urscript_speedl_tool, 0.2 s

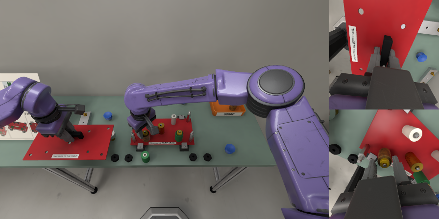R -82 546 315, 0 100 0, 71 0 71, 38. L -339 486 265, 0 100 0, -1 0 100, 20. Base. Head 0 52. Camera 638, 0 78 62, 100 0 0

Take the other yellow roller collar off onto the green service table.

speedl(in_tool([0.001, 0.001, 0.002, 0.00, 0.00, 0.00]), a=5) # right
rq_move(151) # right
speedl(in_tool([0.000, 0.000, 0.000, 0.00, 0.00, 0.00]), a=5) # left
rq_move(254) # left
set_base([0.000, 0.000, 0.00])
set_head([0.00, 0.00])
